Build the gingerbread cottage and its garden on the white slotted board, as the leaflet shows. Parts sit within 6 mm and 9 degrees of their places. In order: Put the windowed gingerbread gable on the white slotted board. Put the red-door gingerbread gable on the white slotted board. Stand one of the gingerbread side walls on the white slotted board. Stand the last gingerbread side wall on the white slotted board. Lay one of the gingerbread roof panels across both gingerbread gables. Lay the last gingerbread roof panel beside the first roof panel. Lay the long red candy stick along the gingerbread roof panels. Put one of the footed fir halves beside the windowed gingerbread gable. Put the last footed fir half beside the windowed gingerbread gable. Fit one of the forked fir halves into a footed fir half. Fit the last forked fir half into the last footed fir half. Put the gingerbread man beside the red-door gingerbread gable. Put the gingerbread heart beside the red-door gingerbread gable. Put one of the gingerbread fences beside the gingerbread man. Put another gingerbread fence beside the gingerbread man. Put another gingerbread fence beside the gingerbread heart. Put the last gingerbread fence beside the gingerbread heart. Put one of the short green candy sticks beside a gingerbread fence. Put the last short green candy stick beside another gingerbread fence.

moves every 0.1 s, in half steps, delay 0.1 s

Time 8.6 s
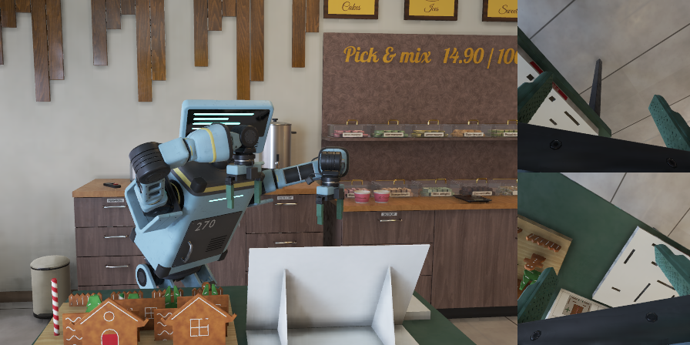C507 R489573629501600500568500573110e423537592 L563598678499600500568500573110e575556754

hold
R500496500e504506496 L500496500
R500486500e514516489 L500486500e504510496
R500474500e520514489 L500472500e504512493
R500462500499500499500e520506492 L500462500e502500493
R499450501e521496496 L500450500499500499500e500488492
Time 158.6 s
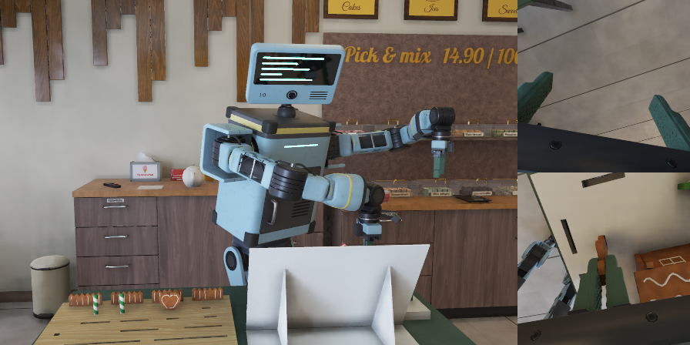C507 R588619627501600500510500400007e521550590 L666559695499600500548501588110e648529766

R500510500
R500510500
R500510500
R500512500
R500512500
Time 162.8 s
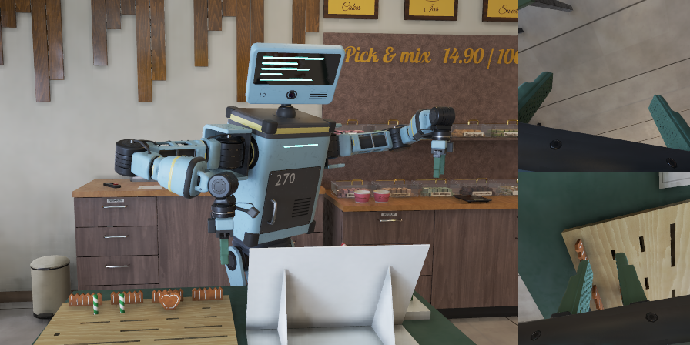C507 R471606579501600499513499401028e402534615 L666559695499600500548501588110e648528766

R397532479501500501500e469492560
R399532481e475494555
R407536484
R421538487
R451536492
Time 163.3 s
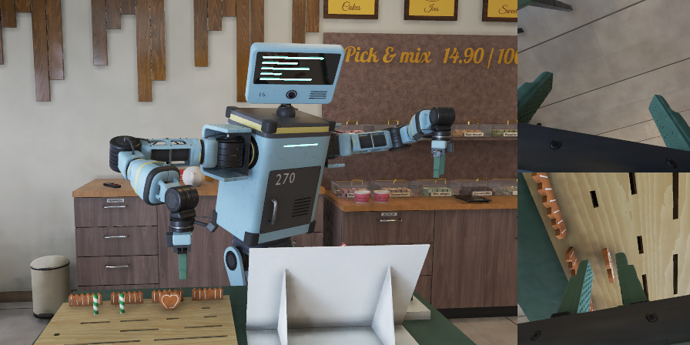C507 R444616573501600500513500401028e395532628 L666559695499600500548501588110e648529766

R477528497
R494514500
R500504500
hold
R500500500
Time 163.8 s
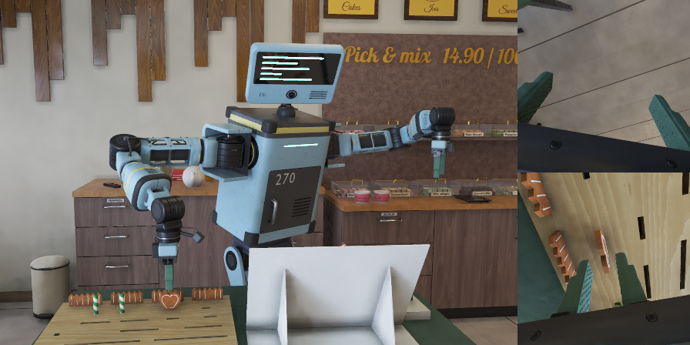C507 R439621572500600499513499401028e396532628 L666559695499600500548501588110e648529766

R500502500
R500510500
R500520500
R500530500
R500536500e505510487
R500528500
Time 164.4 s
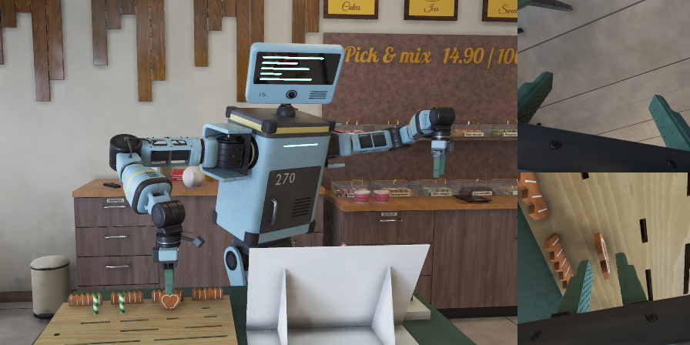C507 R439626572500600499513499401028e397533625 L666559695499600500548501588110e648528766

R500516500
hold
R500502500
R500500500500500500480
hold
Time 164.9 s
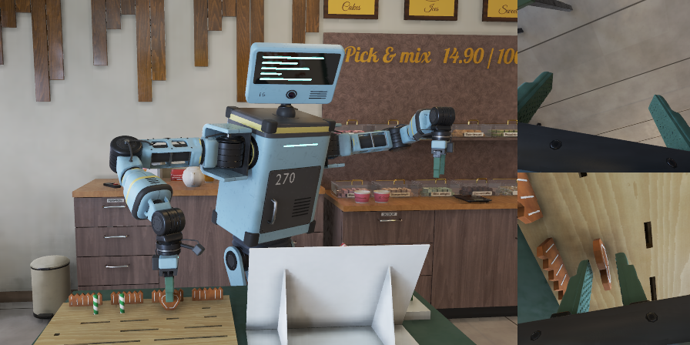C507 R440629572500600499513499401027e397534624 L666559695499600500548501588110e648528766

hold
hold
hold
hold
R500488500
R500476500
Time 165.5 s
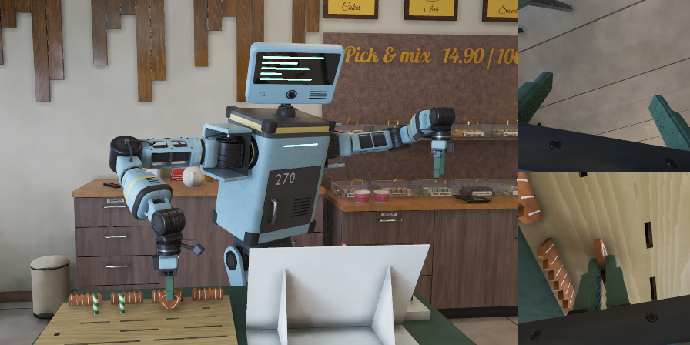C507 R439628572500600499513499401007e397534624 L666559695499600500548501588110e648528766

R500462500
R506454500
R526454498
R550460497e506506486
R576464496e513514468
